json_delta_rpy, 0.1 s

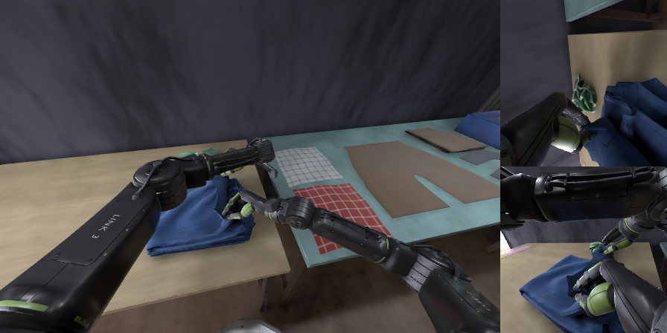R 415 67 917, -17 77 -62, 91 36 20, 0, tips 17 38 123, 27 49 125, 9 52 127, -13 47 122, -27 49 109. L 609 105 919, -15 78 -61, -98 -5 17, 2, tips 16 -30 124, 21 -47 125, 8 -47 125, -13 -47 122, -28 -49 110. Base. Head 0 40. Camera 109 -1 1370, 76 0 -65, 0 -100 0

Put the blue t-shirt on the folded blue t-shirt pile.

{"right": {"position": {"x": -0.7, "y": 0.3, "z": 3.0}, "rotation": {"roll": 2.6, "pitch": 0.6, "yaw": 0.0}}, "left": {"position": {"x": 0.0, "y": 1.2, "z": 2.3}, "rotation": {"roll": 2.8, "pitch": 0.3, "yaw": 0.4}, "grip": 0.00}}
